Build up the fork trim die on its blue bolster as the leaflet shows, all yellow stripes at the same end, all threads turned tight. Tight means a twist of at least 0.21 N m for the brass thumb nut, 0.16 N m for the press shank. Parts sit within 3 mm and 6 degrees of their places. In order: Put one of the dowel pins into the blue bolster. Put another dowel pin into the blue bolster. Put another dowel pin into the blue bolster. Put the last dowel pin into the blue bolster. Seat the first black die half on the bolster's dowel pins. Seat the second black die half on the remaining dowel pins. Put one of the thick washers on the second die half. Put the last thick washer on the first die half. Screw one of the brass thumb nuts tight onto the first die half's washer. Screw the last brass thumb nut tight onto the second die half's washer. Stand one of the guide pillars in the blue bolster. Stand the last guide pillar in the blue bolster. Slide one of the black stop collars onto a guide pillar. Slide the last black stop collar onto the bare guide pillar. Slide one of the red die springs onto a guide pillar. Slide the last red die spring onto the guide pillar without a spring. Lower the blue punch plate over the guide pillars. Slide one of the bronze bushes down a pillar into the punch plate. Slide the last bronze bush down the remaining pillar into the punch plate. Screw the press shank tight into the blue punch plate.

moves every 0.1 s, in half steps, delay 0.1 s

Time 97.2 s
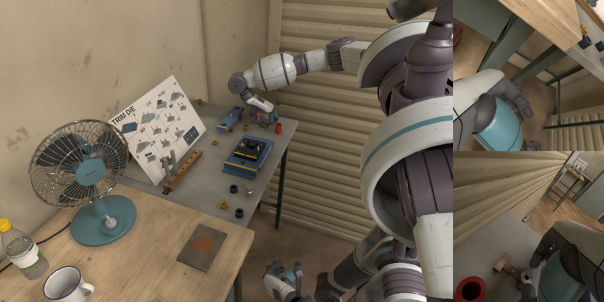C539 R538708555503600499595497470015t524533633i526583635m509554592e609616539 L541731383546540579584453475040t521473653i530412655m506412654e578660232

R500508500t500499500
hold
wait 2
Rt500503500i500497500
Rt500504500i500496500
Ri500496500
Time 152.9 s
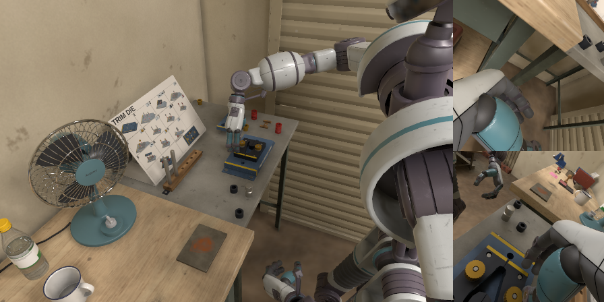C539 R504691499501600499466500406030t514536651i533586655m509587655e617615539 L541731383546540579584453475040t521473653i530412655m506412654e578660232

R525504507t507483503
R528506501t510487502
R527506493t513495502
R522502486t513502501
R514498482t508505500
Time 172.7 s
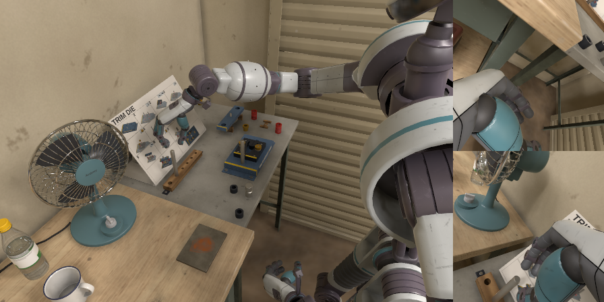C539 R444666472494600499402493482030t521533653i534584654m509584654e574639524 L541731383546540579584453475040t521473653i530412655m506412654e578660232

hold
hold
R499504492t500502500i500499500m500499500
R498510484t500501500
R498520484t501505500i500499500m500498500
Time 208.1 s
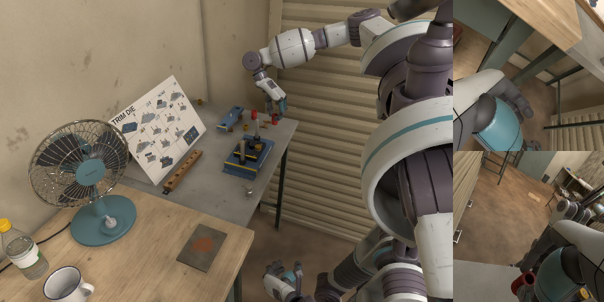C539 R545678538504600497564496423019t522537653i533577654m509577654e625591543 L541731383546540579584453475040t521473653i530412655m506412654e578660232

R442426445
R442436443m500494498
R446452447
R449468454
R464486468
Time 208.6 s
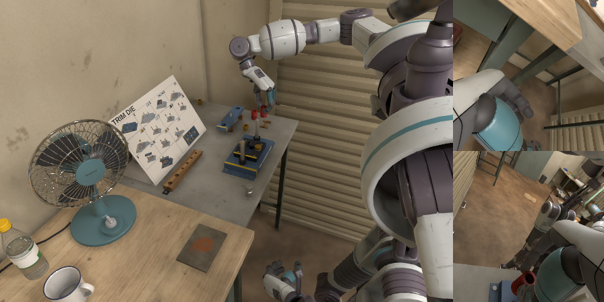C539 R530662524504600497564495423018t522538653i533577655m509577655e614592544 L541731383546540579584453475040t521473653i530412655m506412654e578660232

R476498479
R491502491498502502500
hold
R502500500
hold
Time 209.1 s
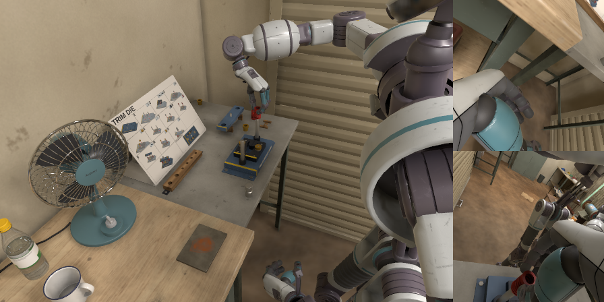C539 R526661520503600496564495423018t522538653i533577655m509577655e612593544 L541731383546540579584453475040t521473653i530412655m506412654e578660232

hold
hold
R500502500
R500504500498500500500
R500508500t499511497
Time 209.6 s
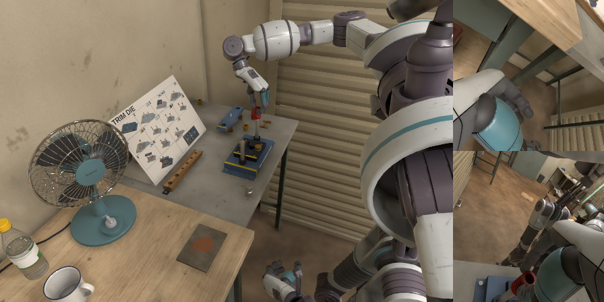C539 R526661520503600496564495423018t522538653i533577655m509577655e612593544 L541731383546540579584453475040t521473653i530412655m506412654e578660232

R498508500
R498506500
R500504500
R500506500
R500508500
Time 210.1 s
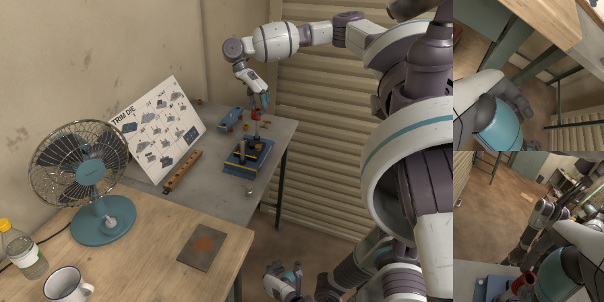C539 R526663520503600495564494423018t521538653i533577655m509577655e611594544 L541731383546540579584453475040t521473653i530412655m506412654e578660232

R500510500
R500510500
R500508500
hold
hold
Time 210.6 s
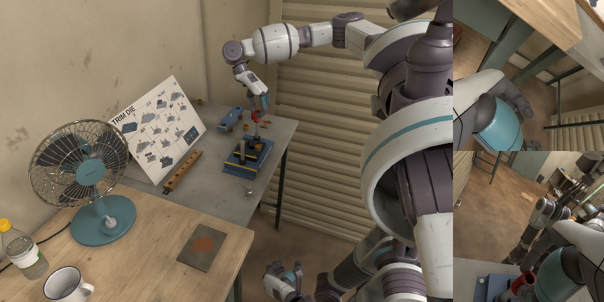C539 R526665520503600495564494423018t521538653i533577655m509577655e611594544 L541731383546540579584453475040t521473653i530412655m506412654e578660232

hold
R500510500
R500526500
R500550500
R500566500
R500570500e486514498
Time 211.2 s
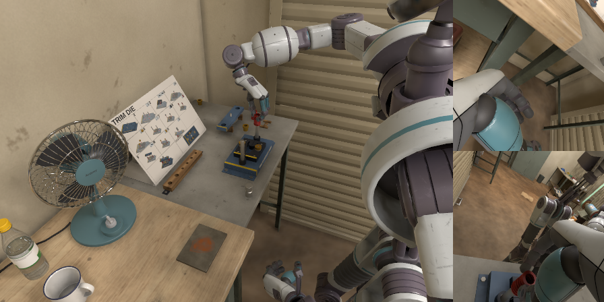C539 R526675520504600495564494423018t521538653i533577655m509577655e610597543 L541731383546540579584453475040t521473653i530412655m506412654e578660232

R500562500t501510497i499494498m500493497
R500544500500500500500
R502528500
R500516500
R500510500
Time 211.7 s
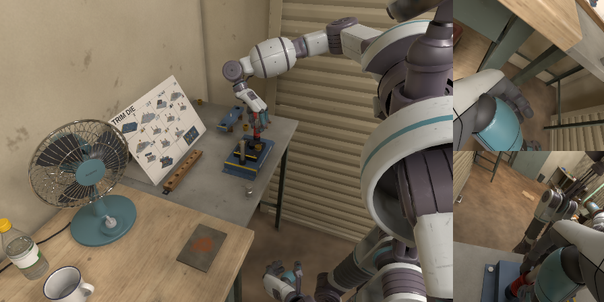C539 R526685520504600495564494423018t521537653i533576654m509577654e607600543 L541731383546540579584453475040t521473653i530412655m506412654e578660232

R500506498
R500502500
hold
hold
R500500500500502500500t500506499i500498499m500497499
R500500500500506500500t500499500i500499500m500499500
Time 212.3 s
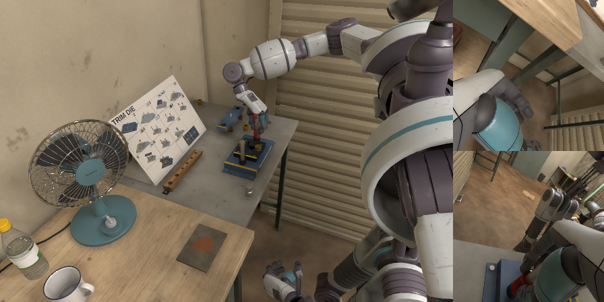C539 R526686520504600495563494423019t521537653i533576654m509577654e607600543 L541731383546540579584453475040t521473653i530412655m506412654e578660232

R500500500500508500500i500501500m500501500
R500500500500506500500
R500500500500506500500t500500499i500501500m500501500
R502500500500508500500t500499500i500502500m500502500
R502500500500508500500t500495500i500506500m500506500
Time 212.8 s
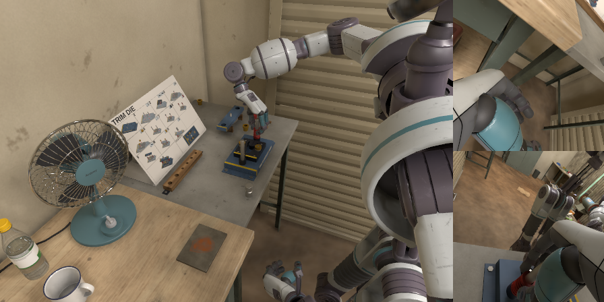C539 R526686520504600495558494419023t521535653i534578654m509579655e609599543 L541731383546540579584453475040t521473653i530412655m506412654e578660232

R502498500500506500500t500491501i500511500m500512500
R500488500500504500500m500510500
R500472500t500496500m500505500
R500446500
R500424500
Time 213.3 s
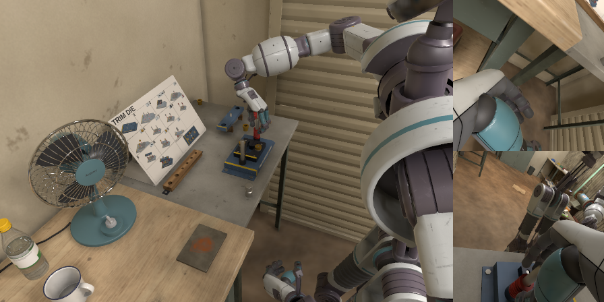C539 R526681520504600495555494417042t521527653i534589654m509589654e611598543 L541731383546540579584453475040t521473653i530412655m506412654e578660232

R500416502
R501424510
R500452536500502500500
R499482562500506500500e500488502
R498514584500508498500
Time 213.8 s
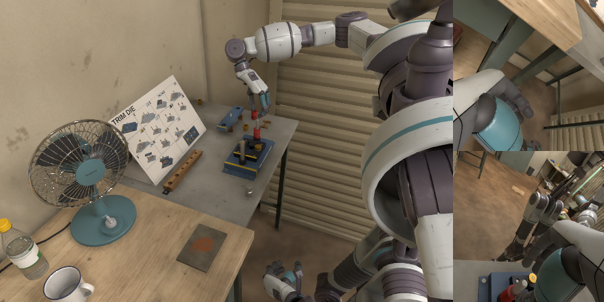C539 R526665526503600495554495416041t521527653i534589654m509589654e614593544 L541731383546540579584453475040t521473653i530412655m506412654e578660232

R497534596500508498500
R497548598500506500500
R495554598502506500500
R497556596504508500500
R497556594504508500500
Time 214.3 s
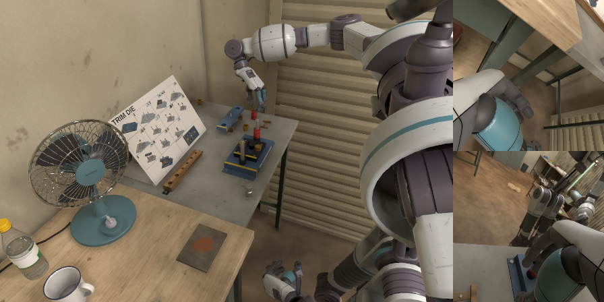C539 R525676551503600494548493413041t521527653i534589654m509589654e607597543 L541731383546540579584453475040t521473653i530412655m506412654e578661232

R499558595504506500500e456518495
R497556592504506500500
R496546582504506500500
R498540566504506498500
R498524548
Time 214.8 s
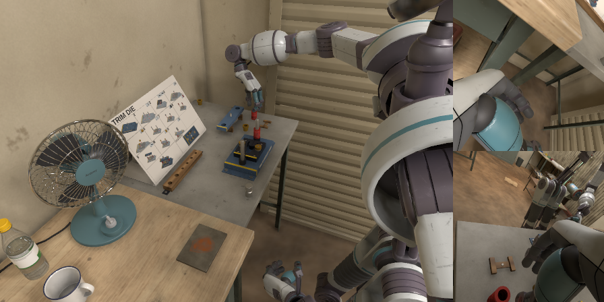C539 R525689573503600494543494410041t521527653i534589654m509589654e595603541 L541731383546540579584453475040t521473653i530412655m506412654e578660232

R499512530504502500500
R500506514
hold
hold
hold
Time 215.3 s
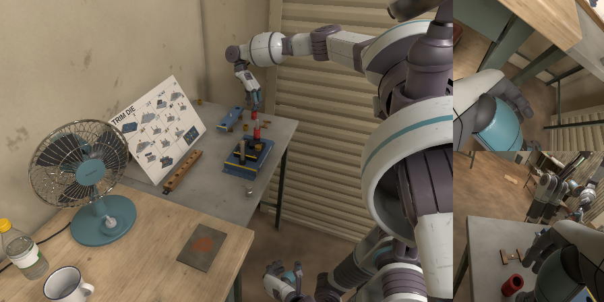C539 R525690577503600496542495409041t521527653i534589654m509589654e592604541 L541731383546540579584453475040t521473653i530412655m506412654e578660232

R508508501t500502500i500498500m500497500
R514514502t500503500i500499500m500498500
R514528502t500501500m500499500
R508536501t500501500m500499500
R502534500t500505499i500497499m500497499
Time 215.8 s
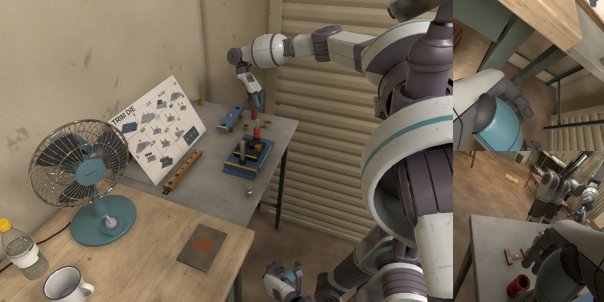C539 R528696577503600496542495409038t521529653i534588654m509587654e593606541 L541731383546540579584453475040t521473653i530412655m506412654e578660232

R500522500t500500501i500500501m500499500
R500512500t500504500i500498500m500498500
Rt500498501i500500501m500501501
Rm500501500
hold
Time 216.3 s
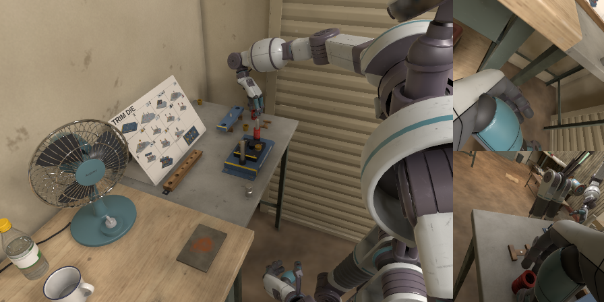C539 R528699577503600496542495409035t521530654i534587655m509586654e592608540 L541731383546540579584453475040t521473653i530412655m506412654e578660232

Rt500502500i500497500m500498500
Rt500506499i500494499m500495500
Ri500493499
Rt500505500i500494500m500495500
Ri500496500m500495500
Rt500498500i500496500m500495500
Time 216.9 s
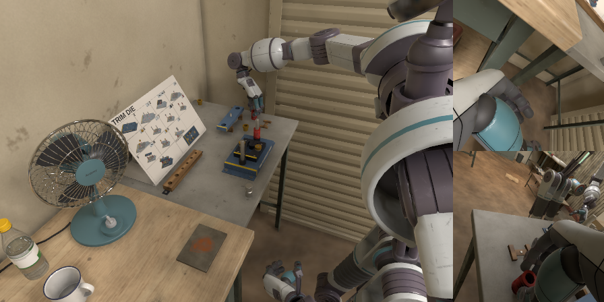C539 R528699577503600496542495409023t521536653i534579655m509580654e592608540 L541731383546540579584453475040t521473653i530412655m506412654e578660232

Ri500500499m500495500
Rt500505499i500498499m500499499
Rt501512498i499497499m500499499
hold
R500498500t501508498i499496499
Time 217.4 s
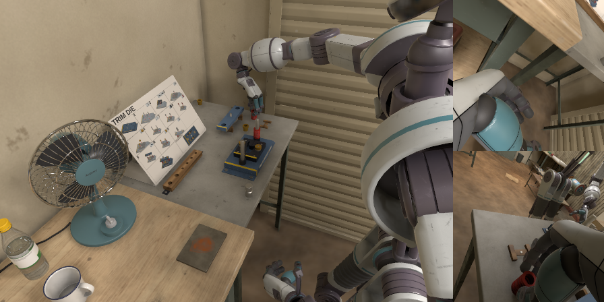C539 R528699577503600496542495409021t521537653i534578654m509578655e592608540 L541731383546540579584453475040t521473653i530412655m506412654e578660232

R500486498m500496498
R499470494i500495499
R495448473500504500500e533468510
R490434448500508500500t501508498
R486428426500512500500t501510498i499495499
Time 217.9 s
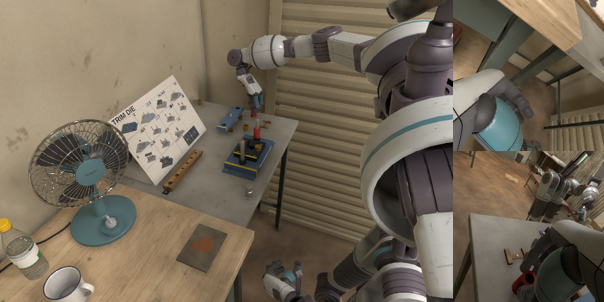C539 R526689572503600497539496408020t522537653i534577654m509578654e598602542 L541731383546540579584453475040t521473653i530412655m506412654e578660232

R484432412498514502500t501511498m499496499
R481440401498516502500t501511497i499494498
R480448397498516500500m500495498
R480454395496516500500i499493498e536478502
R480456393496518500500e530478501
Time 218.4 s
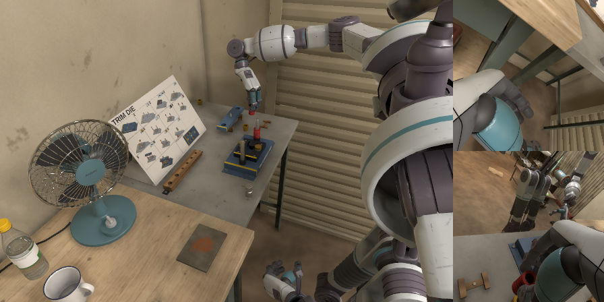C539 R522675548502600497527497404020t521537653i534577654m509578654e611596544 L541731383546540579584453475040t521473653i530412655m506412654e578660232

R480460391496518502500
R480462391498518502500
R479468389498518502500
R479468389496518502500
R479474389496518500500
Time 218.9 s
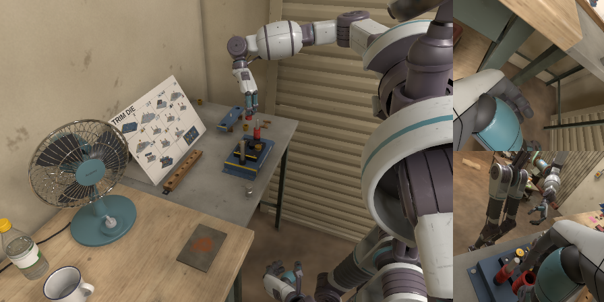C539 R517666522501600498513497401020t521537653i534577654m509578654e616593544 L541731383546540579584453475040t521473653i530412655m506412654e578660232

R479476389496518500500
R479482387498518502500e494496501
R479486389498518502500e490496501
R482492399498516502500
R483496418496512502500
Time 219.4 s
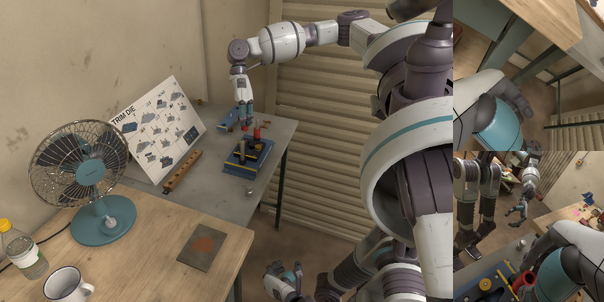C539 R511661494501600497497497400020t521537653i534577654m509578654e614593544 L541731383546540579584453475040t521473653i530412655m506412654e578660232

R489504442496510502500
R492504463
R496502483
R499502494
hold
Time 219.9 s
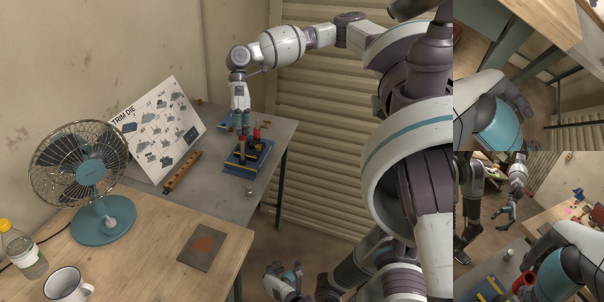C539 R509661483500600496492496400020t521537653i534577654m509578654e612594544 L541731383546540579584453475040t521473653i530412655m506412654e578660232

hold
hold
R498502502498500496500
R498506502499500490500
R498508500
R498506500
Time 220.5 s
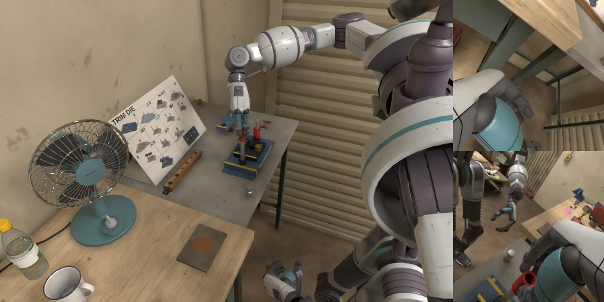C539 R509663483505600495491495400020t521537653i534577654m509578654e610595544 L541731383546540579584453475040t521473653i530412655m506412654e578660232

R500506500t502511498m499496499
R502506500
R500508498
R500508500
R500510500
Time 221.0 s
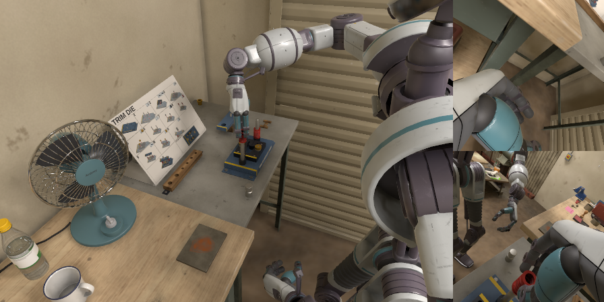C539 R509664483505600495491496400020t521537653i534577654m509578654e609596543 L541731383546540579584453475040t521473653i530412655m506412654e578660232

R500510500
R500508500
hold
hold
hold
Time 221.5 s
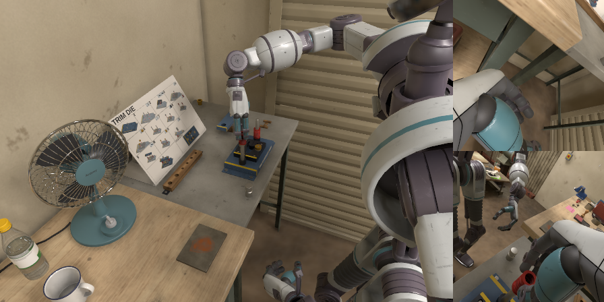C539 R509666483505600495491496400020t521537653i534577654m509578654e609596543 L541731383546540579584453475040t521473653i530412655m506412654e578660232

R500510500
R500524500
R500548500
R500564500e490512499
R500570500
R500562500500502500500
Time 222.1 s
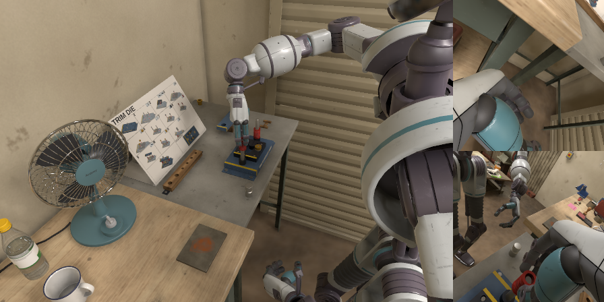C539 R509677483505600495491496400020t521537653i534577654m509578654e607599543 L541731383546540579584453475040t521473653i530412655m506412654e578660232

R500546500
R500530500
R500516498
R500510498
R500504500
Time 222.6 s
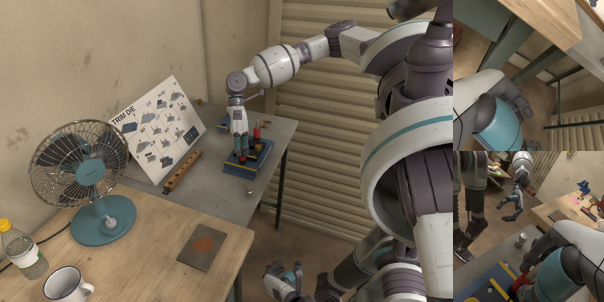C539 R509686483505600495491496401020t521537653i534577654m509578654e606602543 L541731383546540579584453475040t521473653i530412655m506412654e578660232

hold
hold
hold
Ri498492498
R500502500t501506499i499496499m500498500
R500502500500504500500t500501500i500499500m500499500
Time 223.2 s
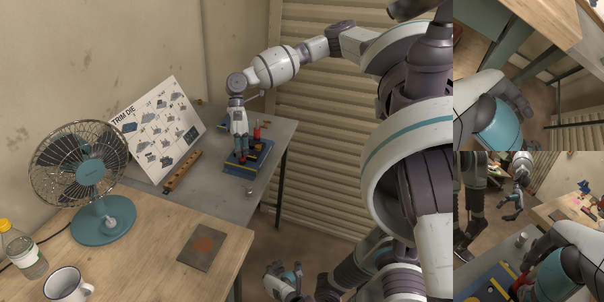C539 R509686483505600495491496401020t521537653i533577655m509578655e606602543 L541731383546540579584453475040t521473653i530412655m506412654e578660232

R500502500500506500500t500499500i500501500m500501500
R502502502500508500500i500501500
R500502500500508500500t500499500i500501500m500501500
R500500500500508500500i500501500m500501500
R500500500500506500500t500496500i500505500m500505500
